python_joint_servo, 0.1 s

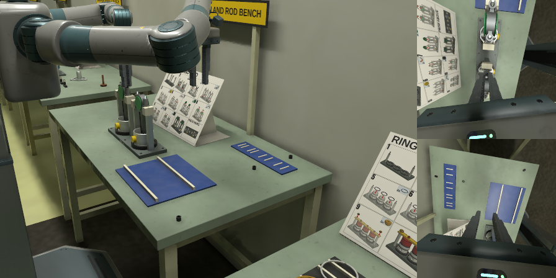R joints 93 65 -73 117 100 -107 -36, 499 -377 327, 1 0 -100, -100 0 -1, 36. L joints 94 25 -89 130 95 -90 28, 417 53 240, 0 0 -100, -97 -22 0, 12. Torso joints 800. Base. Camera -128 -1360 604, 52 77 -38, 83 -56 1
right.servo_j([1.616, 1.137, -1.268, 2.048, 1.744, -1.860, -0.634])
right.gripper.move(0.036)
left.servo_j([1.649, 0.431, -1.546, 2.272, 1.659, -1.565, 0.495])
left.gripper.move(0.012)
torso.move(0.800)
base.move(0.000, 0.000, 0.000)

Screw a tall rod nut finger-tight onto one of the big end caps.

right.servo_j([1.616, 1.136, -1.268, 2.048, 1.744, -1.860, -0.633])
left.servo_j([1.626, 0.434, -1.523, 2.277, 1.649, -1.586, -0.174])
left.gripper.move(0.000)
